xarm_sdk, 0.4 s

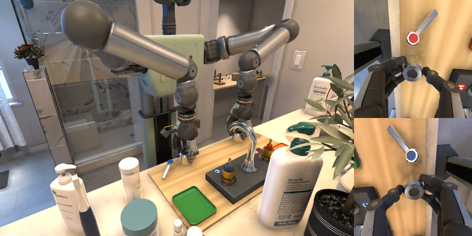R 387 -135 51, -1 0 -100, -100 0 1, 44, tips 0 -29 145, 23 23 147, 0 33 147, -23 22 147. L 387 154 52, -2 1 -100, 100 -1 -2, 43, tips 0 30 146, 23 -23 147, 0 -31 147, -23 -23 147. Base. Camera 863 -468 467, -77 48 -41, 53 85 -1
right.set_servo_cartesian([387.3, -135.1, 50.5, 179.5, 0.2, -90.0])
right.set_gripper_position(299)
right.move_thumb(0.0, -29.2, 145.3)
right.move_index(23.0, 23.0, 147.2)
right.move_middle(0.0, 32.9, 146.9)
right.move_ring(-23.0, 22.1, 146.9)
left.set_servo_cartesian([387.2, 154.3, 51.8, -178.6, -0.4, 89.5])
left.set_gripper_position(288)
left.move_thumb(0.0, 29.7, 145.6)
left.move_index(23.0, -22.7, 146.7)
left.move_middle(0.0, -30.7, 147.4)
left.move_ring(-23.0, -23.1, 146.5)
base.move(0.0, 0.0, 0.0)

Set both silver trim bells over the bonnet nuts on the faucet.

right.set_servo_cartesian([387.1, -135.2, 50.5, 179.5, 0.2, -90.0])
right.set_gripper_position(176)
right.move_thumb(0.0, -3.9, 136.1)
right.move_index(23.0, 10.4, 143.2)
right.move_middle(0.0, 18.9, 143.8)
right.move_ring(-23.0, 10.7, 142.8)
left.set_servo_cartesian([387.0, 154.4, 51.4, -178.6, -0.5, 89.5])
left.set_gripper_position(171)
left.move_thumb(0.0, 2.4, 134.4)
left.move_index(23.0, -13.2, 142.5)
left.move_middle(0.0, -11.6, 141.8)
left.move_ring(-23.0, -12.6, 142.6)
base.move(0.2, 0.1, 0.0)
